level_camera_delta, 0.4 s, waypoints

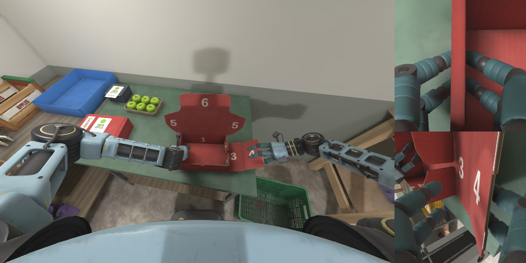R 260 563 261, -80 59 7, 59 80 -3, 41, tips 19 -27 132, 19 30 131, -19 29 131, -19 -27 131. L -88 610 311, -2 83 56, 100 5 -5, 3, tips 19 11 127, 19 -9 128, -19 -8 127, -19 12 128. Base. Head 0 55. Camera 641, 0 82 58, 100 0 0

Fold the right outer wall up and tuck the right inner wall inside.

R436416501503500549497t500500500i500496499m500497499r500499500 L500506502502500500497t500488494i500522487m500520488r500478488 B500500500
